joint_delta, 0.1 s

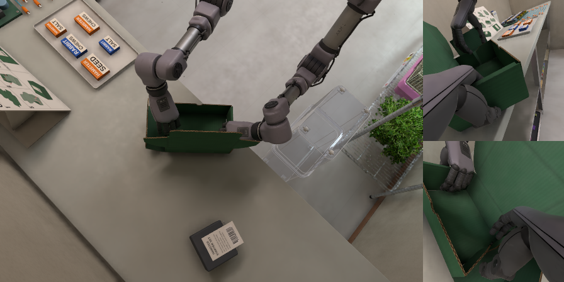R joints 58 -16 41 19 -79 -58, 682 -15 942, 2 -5 -100, 36 93 -4, 55, tips 15 12 124, 24 82 126, 5 82 125, -14 82 122, -36 83 109. L joints 20 4 92 44 -88 -36, 542 159 873, -9 -26 -96, -66 74 -13, 3, tips 14 -38 123, 21 -56 124, 5 -56 125, -12 -57 121, -31 -59 109. Torso joints 477. Base. Camera 975 252 1961, -31 -10 -95, -64 76 13

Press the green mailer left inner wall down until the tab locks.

R493499514497492502499t500500500i500500500m500500500r500500499l500500500 L493506478525507508497t506470485i499515494m500508496r500504498l499500500 T499 B500500500
